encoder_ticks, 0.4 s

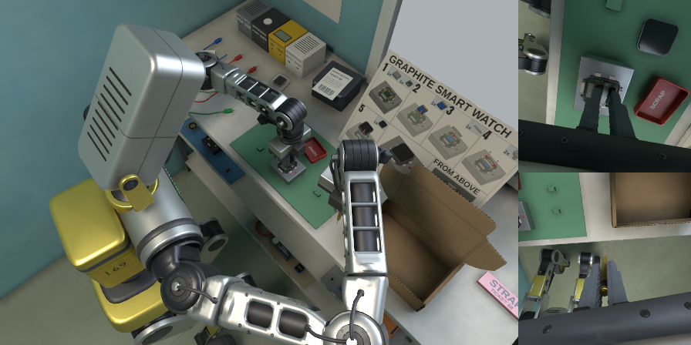R joints 112 53 -89 109 -72 102 -141, 398 -222 231, 1 0 -100, 31 -95 0, 8. L joints 78 19 -81 94 -101 96 -7, 433 32 56, 0 0 -100, 99 17 0, 14. Torso joints 303. Base. Camera 90 -458 1017, 22 45 -86, 85 -52 -5
3319,2654,1034,3284,1230,3213,448,8,2936,2264,1127,3115,900,3140,1970,14,303,0,0,2048

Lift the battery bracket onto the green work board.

3319,2654,1034,3284,1230,3213,448,0,2932,2265,1124,3118,897,3137,1978,14,303,0,0,2048
